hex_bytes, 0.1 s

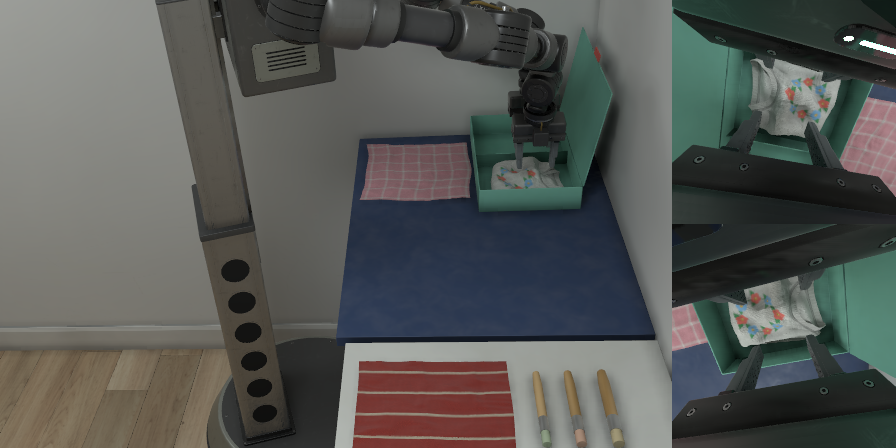R 364 988 1590, 1 99 14, 100 0 -6, 61. L 371 981 1667, -1 99 -14, -100 0 7, 61. Base. Camera 1093, -5 57 82, 100 9 0

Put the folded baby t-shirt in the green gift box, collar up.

8038007F08008008007228078037EC800800800726800800800
